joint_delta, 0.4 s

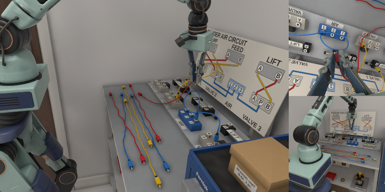R joints 9 46 2 70 5 57 -44, 676 -59 208, 15 9 -99, -55 84 0, 12. Torso joints 401. Base. Camera 272 -794 504, 23 87 -43, 97 -25 2

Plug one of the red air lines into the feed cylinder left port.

R382484463605556223738488 B500500500
